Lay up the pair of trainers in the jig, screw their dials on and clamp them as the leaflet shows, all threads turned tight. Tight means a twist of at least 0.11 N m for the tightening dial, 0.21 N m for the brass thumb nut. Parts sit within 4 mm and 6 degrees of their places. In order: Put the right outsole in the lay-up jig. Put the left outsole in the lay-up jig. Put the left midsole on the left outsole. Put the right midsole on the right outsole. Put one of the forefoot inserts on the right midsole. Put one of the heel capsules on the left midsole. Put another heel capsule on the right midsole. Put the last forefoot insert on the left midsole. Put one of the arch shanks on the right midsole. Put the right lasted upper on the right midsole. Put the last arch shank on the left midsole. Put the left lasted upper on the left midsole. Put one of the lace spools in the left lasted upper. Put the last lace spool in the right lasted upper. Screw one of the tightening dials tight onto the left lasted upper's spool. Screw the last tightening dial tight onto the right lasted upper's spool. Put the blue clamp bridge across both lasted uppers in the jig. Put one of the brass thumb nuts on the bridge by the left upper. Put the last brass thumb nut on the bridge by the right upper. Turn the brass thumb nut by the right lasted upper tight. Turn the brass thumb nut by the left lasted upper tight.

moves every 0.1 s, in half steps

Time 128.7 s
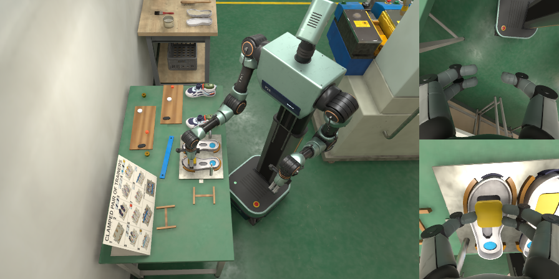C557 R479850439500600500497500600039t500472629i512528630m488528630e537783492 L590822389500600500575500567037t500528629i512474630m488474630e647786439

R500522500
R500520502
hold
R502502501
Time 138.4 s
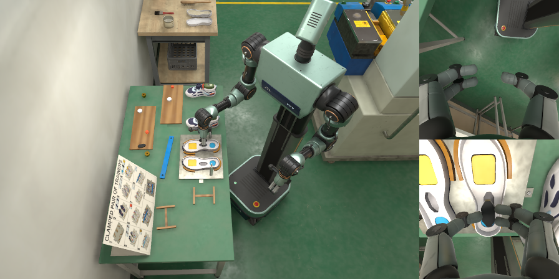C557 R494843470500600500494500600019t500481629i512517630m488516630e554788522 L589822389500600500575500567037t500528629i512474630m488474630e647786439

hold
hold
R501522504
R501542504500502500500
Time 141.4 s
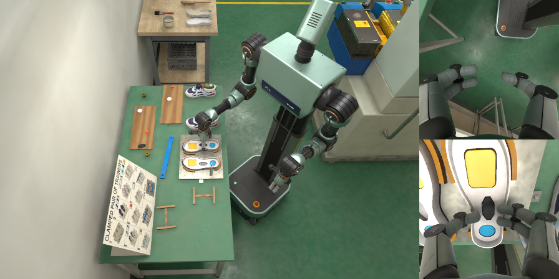C557 R494850470500600500495500600025t500478629i512520631m488519630e554788522 L590822389500600500575500567037t500528629i512474630m488474630e647786439

R502456501t500501500
R502468501i500501500
R500484502m500501500
hold
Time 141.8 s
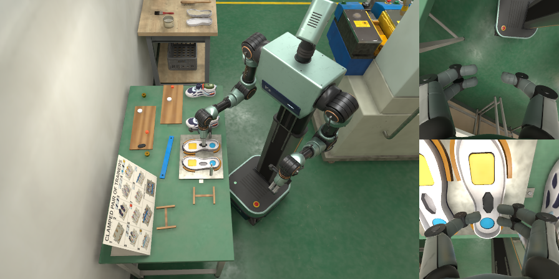C557 R495845470500600500495500600025t500479629i512520631m488520630e554788523 L590822389500600500575500567037t500528629i512474630m488474630e647786439

hold
hold
Rt500498502i500502502m500502502
Rt500488511i500513511m500513511
Rt500469518i500532517m500533517
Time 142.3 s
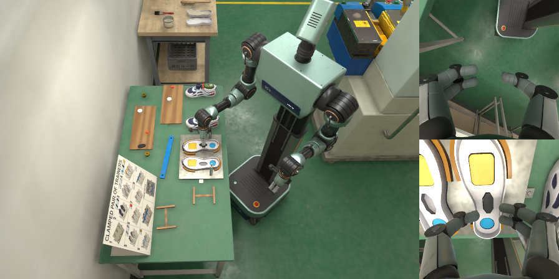C557 R495845470500600500495500600038t500472636i512527638m488527637e554788523 L590822389500600500575500567037t500528629i512474630m488474630e647786439

Rt500456514i500541514m500542514
Rt500462506i500536506m500537506
Rt500476500
Rt500487498i500514498m500513498
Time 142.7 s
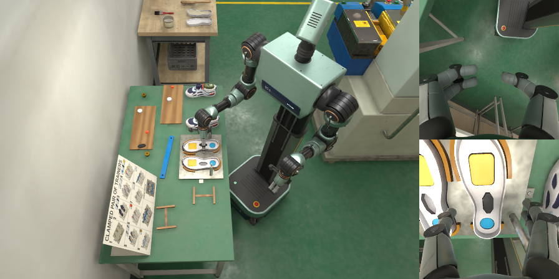C557 R494845470500600500495500600123t500429647i512568648m488569648e554788523 L590822389500600500575500567037t500528629i512474630m488474630e647786439

Rt500494499
hold
R503492503500486500500t500509500i500491500m500491500 L495502497500504500500t500497500i500501500m500501500
R506482507498460500500t500512500i500488500m500488500 L481506488500514500500t500496499i500502499m500502499
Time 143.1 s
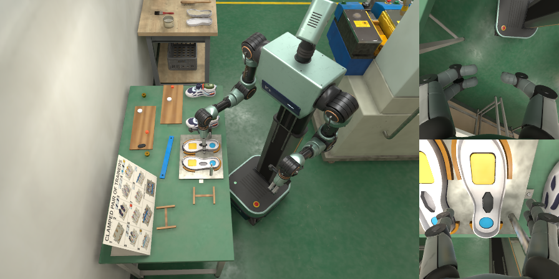C557 R495844471500600500487500599122t500430646i512569647m488568647e554788523 L589822388500600500576500565035t500526629i512474630m488475630e646786439

R510474514499432502500t500511500i500489500m500488500 L464512478500524500500t500498500i500501500m500501500
R512466518499412502500t500508499i500490499m500489499 L449518469500532500500t500498500i500502500m500502500
R513462520500398502500t500507500i500490500m500489500 L440522463500538500500t500499500i500501500m500501500
R513460520500394502500t500506500i500489500m500489500 L437522460500540500500
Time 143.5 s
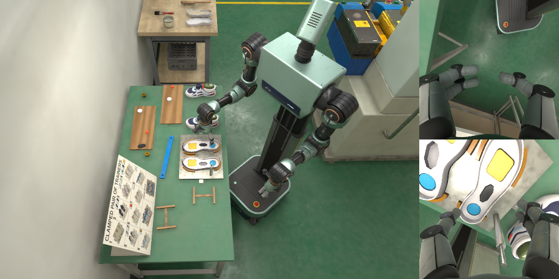C557 R497837474499600499430500571096t500441646i512555647m488554647e555787528 L577826381501600500589499545031t500524629i512476630m488476630e636788433

R513460521500394502500t500506500i500489500m500488500 L437522460498540500500t500501500m500500501
R515460521500394502500t500507500i500490500m500495500 L434522458499542502500i500500501
R515460521501392504500t500508500i500496500m500495500 L435524460500542502500
R515462519501394504500t500508500i500497500 L437524460500542502500
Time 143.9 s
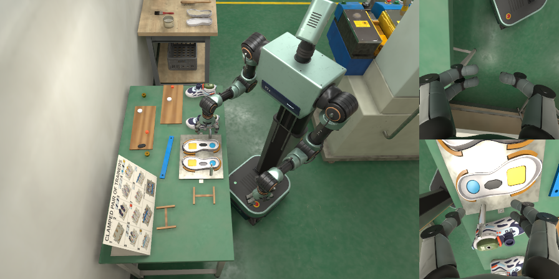C557 R499829478497600498400497502079t500449646i512546647m488546647e556786534 L563832372500600501599499516032t500525629i512476631m488476631e623788425

R515466521503394503500t500498500 L435522460498542500500
R515470521503394503500t500500499i500495500m500495500 L434522458498542500500
R516476525502392501500t500503499i500499500m500499500 L432522457499542502500
R516484525504394501500t500506500 L434522458500542502500
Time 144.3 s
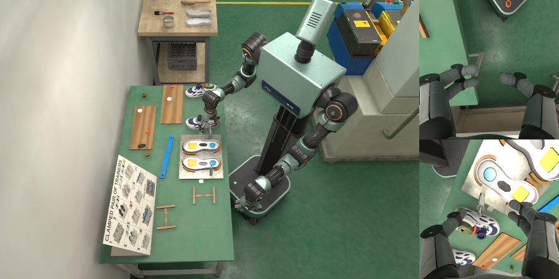C557 R502824483497600497427496432074t500452645i512543647m488543647e555783542 L549837363500600500599500485032t500525629i512476631m488476631e611785416

R519492526504392501500i500498500m500499500 L437522460500540502500
R519498526504394501500t500502500i500501500m500501500 L444520464498538500500
R520504530504392501500 L453516468498532500500
R522510532504392499500 L464512478499524502500
